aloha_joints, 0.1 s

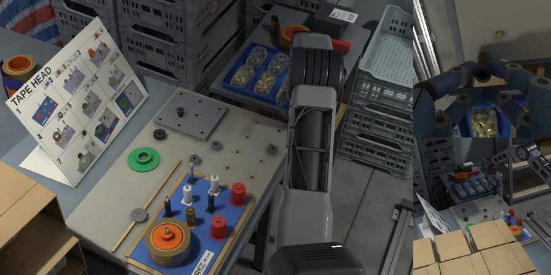R joints 71 53 70 0 56 -66, 539 -663 63, 0 -1 -100, 100 -8 0, 10, tips 18 -12 147, 18 15 146, -18 7 146, -18 -4 146. Torso joints 334. Base. Camera 232 489 1169, 32 -61 -72, -89 -46 0
[1.231, 0.932, 1.216, -0.006, 0.986, -1.147, 0.08, 0.018, -0.012, 0.147, 0.018, 0.015, 0.146, -0.018, 0.007, 0.146, -0.018, -0.004, 0.146, 0.334, 0.000, 0.000, 0.000]

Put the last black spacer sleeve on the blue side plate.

[1.229, 0.915, 1.211, -0.006, 1.008, -1.146, 0.00, 0.018, -0.005, 0.144, 0.018, 0.005, 0.143, -0.018, -0.001, 0.142, -0.018, 0.005, 0.142, 0.334, 0.000, 0.000, 0.000]
